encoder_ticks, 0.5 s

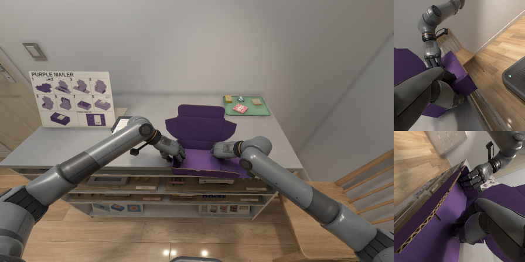R joints 19 44 -40 114 52 -46 -44, 542 -75 872, 45 5 -89, 10 99 10, 0, tips 16 37 124, 24 50 125, 6 51 123, -13 50 121. L joints 28 51 -36 108 86 -71 -49, 493 134 882, -1 0 -100, 2 100 0, 9, tips 17 -46 122, 26 -72 124, 6 -72 123, -15 -71 120. Torso joints 693. Base. Camera 125 5 1450, 71 4 -71, 5 -100 0
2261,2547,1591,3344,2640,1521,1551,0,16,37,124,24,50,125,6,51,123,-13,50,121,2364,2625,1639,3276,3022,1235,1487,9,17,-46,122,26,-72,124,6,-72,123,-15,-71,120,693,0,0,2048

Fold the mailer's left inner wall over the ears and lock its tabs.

2265,2536,1576,3311,2643,1527,1536,0,20,64,112,23,34,117,6,49,121,-13,48,119,2371,2621,1639,3264,3026,1233,1483,0,20,-67,113,26,-60,121,6,-67,122,-16,-66,119,692,0,0,2048
